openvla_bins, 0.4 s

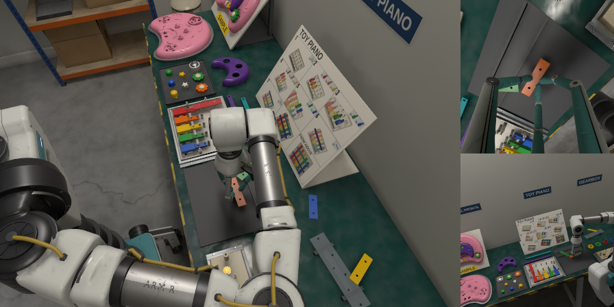R 12 109 875, 7 57 82, -95 29 -13, 13, tips 0 -18 199, 7 8 197, -7 8 198. Base. Camera 812, -5 -58 -82

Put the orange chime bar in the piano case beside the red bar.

109 63 151 124 79 60 0 128 128 128 128 128 128 128 128 128 128 128 128
